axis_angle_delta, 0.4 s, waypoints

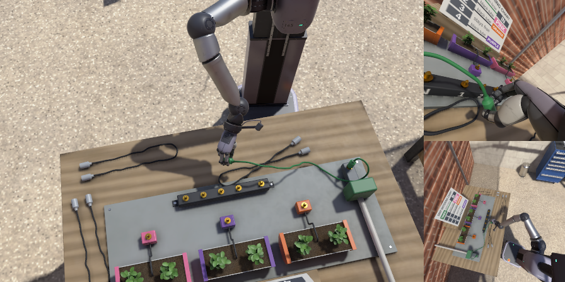R 582 -257 926, 26 4 -96, 82 -54 20, 16, tips 14 26 104, 19 55 105, 5 54 105, -8 36 47. Base. Camera 1167 -324 2263, -44 1 -90, 2 100 0

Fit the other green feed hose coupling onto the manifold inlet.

position: 0.1 4.7 2.6; rotation: 0.73 -0.56 -0.40 30.2; gripper: 0.1; thumb: 0.1 1.8 -0.6; index: -0.1 -0.8 -0.2; middle: -0.1 -1.0 -0.4; ring: 0.0 0.0 0.0
base: 0.0 0.0 0.0
